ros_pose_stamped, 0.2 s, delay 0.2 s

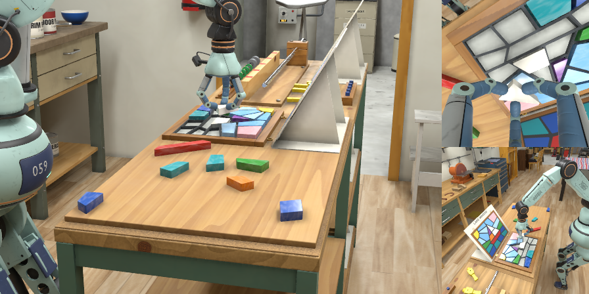R 437 303 83, 0 0 -100, 82 57 0, 26, tips 0 -22 132, 18 9 132, -18 10 132. Base. Camera 855 -1368 519, -23 93 -30, 97 25 0
pose: {position: {x: 0.4371, y: 0.3031, z: 0.0827}, orientation: {x: 0.466, y: 0.885, z: -0.002, w: 0.000}}
gripper: {position: 0.0261}
thumb: {thumb_x: 0.0000, thumb_y: -0.0217, thumb_z: 0.1316}
index: {index_x: 0.0184, index_y: 0.0093, index_z: 0.1321}
middle: {middle_x: -0.0180, middle_y: 0.0102, middle_z: 0.1318}
base: {forward: 0.0000, left: 0.0000, turn_left: 0.000}

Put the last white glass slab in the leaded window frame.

pose: {position: {x: 0.4583, y: 0.3648, z: 0.0607}, orientation: {x: 0.623, y: 0.782, z: 0.001, w: 0.001}}
gripper: {position: 0.0113}
thumb: {thumb_x: 0.0000, thumb_y: -0.0140, thumb_z: 0.1273}
index: {index_x: 0.0050, index_y: 0.0048, index_z: 0.1241}
middle: {middle_x: -0.0069, middle_y: 0.0041, middle_z: 0.1248}
